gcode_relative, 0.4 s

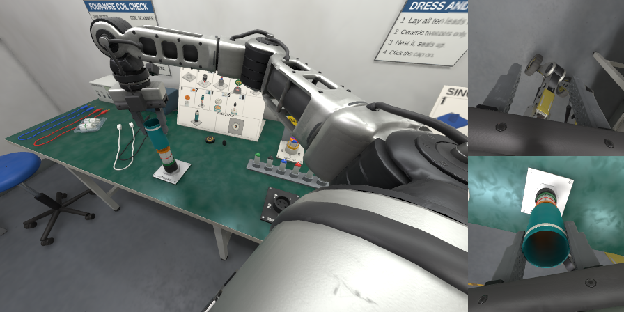R 525 -155 186, 0 0 -100, -61 -79 0, 44. L 332 333 211, -1 0 -100, 42 -91 0, 57. Base. Head -44 44. Camera 99 -57 441, 52 -50 -70, -70 -72 0

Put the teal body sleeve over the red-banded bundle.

T1 G91 G1 X0.1 Y0.2 Z-5.9 A0.0 B0.0 C0.0 S34.3
